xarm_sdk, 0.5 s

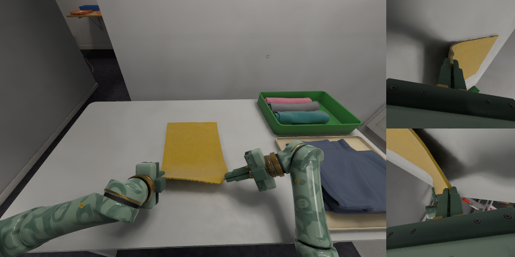R 426 -118 68, 2 83 -55, -68 -40 -62, 3. L 438 106 58, 65 -16 -74, 75 0 66, 3. Base. Head 0 45. Camera 192 0 523, 71 0 -71, 0 -100 0
right.set_servo_cartesian([426.2, -118.0, 68.0, -131.7, 33.7, -27.7])
right.set_gripper_position(20)
left.set_servo_cartesian([437.6, 106.4, 57.6, 138.6, 6.9, 83.9])
left.set_gripper_position(23)
base.move(0.0, 0.0, 0.0)
head.move(-0.1, 44.9)

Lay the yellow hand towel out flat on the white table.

right.set_servo_cartesian([389.1, -117.8, 39.4, -132.9, 28.0, -22.6])
right.set_gripper_position(13)
left.set_servo_cartesian([399.5, 105.1, 27.8, 141.3, 7.4, 84.3])
left.set_gripper_position(18)
base.move(0.0, -0.1, 0.0)
head.move(-0.3, 44.9)
